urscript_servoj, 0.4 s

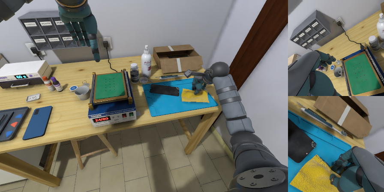R joints 22 46 13 90 29 -88 13, 461 -478 776, -5 -3 -100, 88 -47 -3, 7, tips 16 39 122, 20 59 124, 4 63 125, -13 60 122, -28 62 110. L joints 118 2 -80 59 -103 93 -125, 528 -42 1060, 0 0 -100, -100 0 0, 96, tips 15 12 123, 21 -106 124, 4 -106 125, -13 -107 122, -28 -104 102. Torso joints 581. Camera 129 -35 1225, 65 -28 -71, -40 -92 0
servoj([0.3863, 0.7942, 0.2305, 1.5774, 0.4991, -1.5299, 0.2314]) # right
rq_move(235) # right
set_thumb([0.016, 0.039, 0.122]) # right
set_index([0.020, 0.059, 0.124]) # right
set_middle([0.004, 0.063, 0.125]) # right
set_ring([-0.013, 0.060, 0.122]) # right
set_little([-0.028, 0.062, 0.110]) # right
servoj([2.0586, 0.0332, -1.3934, 1.0219, -1.7966, 1.6316, -2.1747]) # left
rq_move(0) # left
set_thumb([0.015, 0.012, 0.123]) # left
set_index([0.021, -0.106, 0.124]) # left
set_middle([0.004, -0.106, 0.125]) # left
set_ring([-0.013, -0.107, 0.122]) # left
set_little([-0.028, -0.104, 0.102]) # left
set_torso([0.581])

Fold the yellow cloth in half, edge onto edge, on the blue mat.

servoj([0.3917, 0.7972, 0.2299, 1.5793, 0.5009, -1.5366, 0.2316]) # right
rq_move(253) # right
set_thumb([0.016, 0.043, 0.121]) # right
set_index([0.021, 0.055, 0.124]) # right
set_middle([0.004, 0.060, 0.124]) # right
set_ring([-0.013, 0.056, 0.122]) # right
set_little([-0.027, 0.059, 0.110]) # right
